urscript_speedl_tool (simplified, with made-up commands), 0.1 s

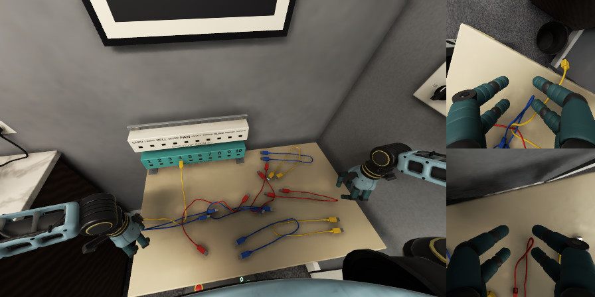R 471 597 281, 1 100 0, -6 0 -100, 30, tips 18 -23 131, 19 23 131, -19 23 131, -19 -23 131. L -271 592 120, 0 100 -1, -59 0 81, 31, tips 19 24 131, 19 -24 131, -19 -24 131, -19 24 131. Base. Camera 1450, 0 77 63, 100 0 0

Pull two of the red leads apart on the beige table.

right: speedl(in_tool([0.000, 0.000, 0.000, 0.00, 0.00, 0.00]), a=5)
right: rq_move(186)
right: set_thumb([0.000, 0.000, 0.000])
right: set_index([0.000, 0.000, 0.000])
right: set_middle([0.000, 0.000, 0.000])
right: set_ring([0.000, 0.000, 0.000])
left: speedl(in_tool([0.073, 0.163, 0.032, -0.03, -0.04, 1.06]), a=5)
left: rq_move(187)
left: set_thumb([0.000, 0.020, 0.005])
left: set_index([0.000, -0.041, 0.010])
left: set_middle([0.000, -0.036, 0.010])
left: set_ring([0.000, 0.036, 0.010])
set_base([0.000, 0.000, 0.00])
